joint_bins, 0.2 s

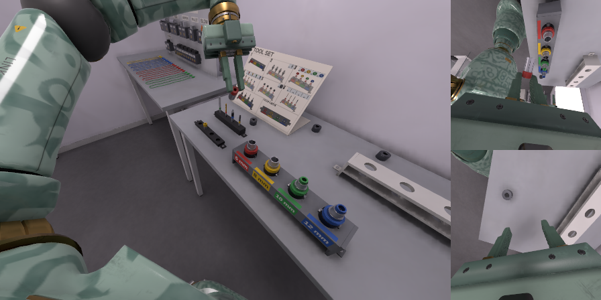R joints 114 94 -79 132 -128 140 -110, 313 -400 1053, 0 -1 -100, 99 11 0, 62. L joints 128 27 -108 61 -81 135 -151, 507 149 1160, -45 -39 -80, 64 -76 0, 18. Torso joints 274. Base. Head 23 46. Camera 167 31 1310, 64 27 -72, 39 -92 0

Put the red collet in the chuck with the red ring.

128 128 128 128 128 128 128 145 123 129 141 122 144 119 160 0 128 128 128 128 128 128
